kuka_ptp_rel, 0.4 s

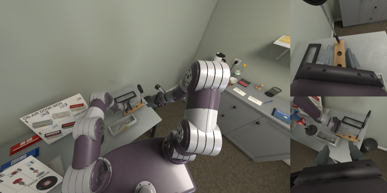R joints 23 -3 39 121 83 44 32, 392 -163 352, 44 56 -70, 78 -62 0, 62. L joints -12 69 18 79 121 46 -10, 553 -55 132, 40 -72 -57, -91 -23 -35, 46. Torso joints 859. Base. Camera 16 -21 928, 59 -16 -79, -27 -96 0

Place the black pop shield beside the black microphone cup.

R: PTP_REL {A1 -0.06, A2 -0.02, A3 0.01, A4 0.02, A5 0.06, A6 -0.04, A7 -0.01}
L: PTP_REL {A1 -5.15, A2 8.46, A3 -3.93, A4 -7.82, A5 7.88, A6 -2.50, A7 22.33}
